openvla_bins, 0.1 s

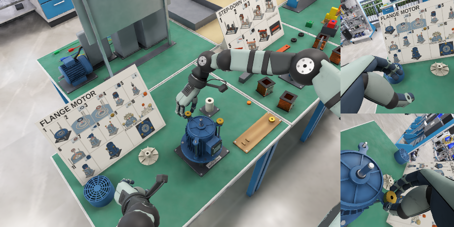R 64 -3 923, 9 62 78, -84 47 -28, 21, tips 12 22 105, 20 56 106, 5 55 105, -9 34 55. L -89 210 716, 29 17 94, 91 26 -33, 38, tips 13 -14 104, 20 -65 106, 5 -65 106, -8 -34 56. Base. Camera 902, -10 -63 -77

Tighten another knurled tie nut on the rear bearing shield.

128 128 128 130 151 156 19 129 133 127 128 126 127 127 126 127 128 128 128 128 128 128 128 128 128 121 128 128 128 128 128 128 128 128 128 128 128 128 128 128 128
